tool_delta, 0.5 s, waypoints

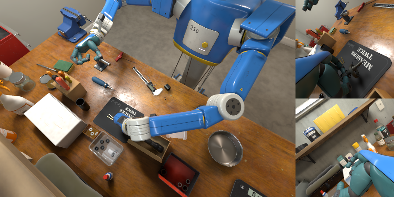R -241 459 386, 33 17 -93, -94 0 -34, 29, tips 16 17 107, 16 77 107, 6 44 74. L -112 661 177, -6 99 -9, 79 -1 -61, 1, tips 17 -34 106, 19 -56 108, 7 -45 63. Base. Camera 688, 0 90 44, 100 0 0

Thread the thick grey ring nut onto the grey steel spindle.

R504500478500500500501t500500500i500500500m500499499 L501499521500500500499t501493496i501508496m500500501 B500501500
